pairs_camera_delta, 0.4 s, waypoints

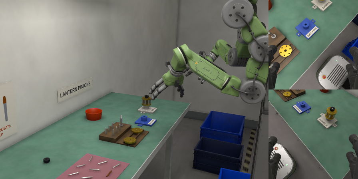R 358 -80 1763, -69 72 -10, -46 -33 83, 126, tips 18 -74 147, 18 74 147, -18 74 147, -18 -74 147. L 155 20 1397, -19 64 74, 95 -8 31, 126, tips 18 74 147, 18 -74 147, -18 -74 147, -18 74 147. Base. Camera 1407, 2 -96 -27

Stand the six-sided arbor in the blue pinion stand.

R: position x=+0 y=+0 z=+1 | L: position x=-15 y=+5 z=+8 rotation rx=+0.6 ry=-0.4 rz=-0.3 grip=-20 thumb thumb_x=+0 thumb_y=-14 thumb_z=+0 index index_x=+0 index_y=+14 index_z=+0 middle middle_x=+0 middle_y=+14 middle_z=+0 ring ring_x=+0 ring_y=-14 ring_z=+0 | base forward=+0 left=+0 turn_left=+0.0
